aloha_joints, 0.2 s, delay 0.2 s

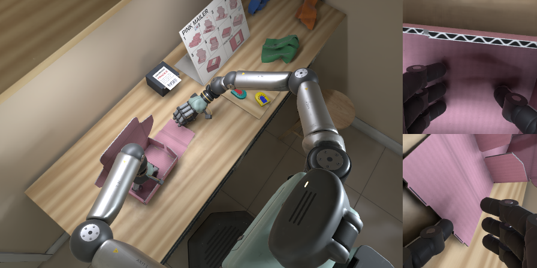R joints 73 55 -104 77 -18 41 60, 609 -216 861, 20 83 -52, 28 46 84, 30, tips 0 -27 146, 23 20 147, 0 20 147, -23 20 147. L joints 90 17 -111 86 -69 2 78, 542 76 841, 0 0 -100, -17 99 0, 51, tips 0 35 145, 23 -33 147, 0 -33 146, -23 -33 147. Torso joints 746. Base. Camera 214 185 1999, 23 -33 -91, -75 -66 5
[1.573, 0.300, -1.934, 1.494, -1.205, 0.031, 1.367, 0.40, 0.000, 0.035, 0.145, 0.023, -0.033, 0.147, 0.000, -0.033, 0.146, -0.023, -0.033, 0.147, 1.266, 0.958, -1.823, 1.345, -0.320, 0.713, 1.054, 0.24, 0.000, -0.027, 0.146, 0.023, 0.020, 0.147, 0.000, 0.020, 0.147, -0.023, 0.020, 0.147, 0.746, 0.000, 0.000, 0.000]

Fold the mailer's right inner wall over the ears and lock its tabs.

[1.558, 0.307, -1.939, 1.488, -1.183, 0.025, 1.356, 0.38, 0.000, 0.032, 0.146, 0.023, -0.034, 0.147, 0.000, -0.033, 0.146, -0.023, -0.035, 0.147, 1.277, 0.965, -1.813, 1.371, -0.333, 0.710, 1.068, 0.18, 0.000, -0.020, 0.145, 0.023, 0.020, 0.147, 0.000, 0.021, 0.147, -0.023, 0.021, 0.147, 0.745, 0.000, 0.000, 0.000]
